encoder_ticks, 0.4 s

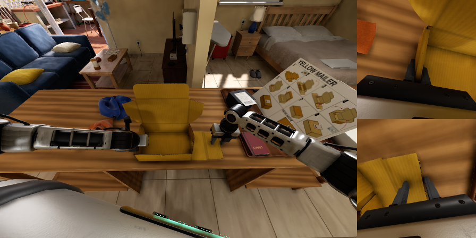R joints 54 26 -76 82 62 -79 39, 450 -100 815, -2 9 -100, 25 -96 -9, 40. L joints 39 64 -85 124 15 -68 93, 362 270 826, 48 12 -87, 25 -97 0, 9. Torso joints 479. Base. Head 14 50. Camera 114 17 1348, 63 16 -76, 24 -97 0
2658,2348,1178,2981,2759,1152,2488,40,2493,2781,1076,3458,2217,1276,3110,9,479,0,0,2048,2206,2615

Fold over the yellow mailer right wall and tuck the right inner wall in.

2658,2324,1174,2979,2751,1146,2504,39,2487,2779,1071,3444,2208,1286,3114,0,478,0,0,2048,2204,2614
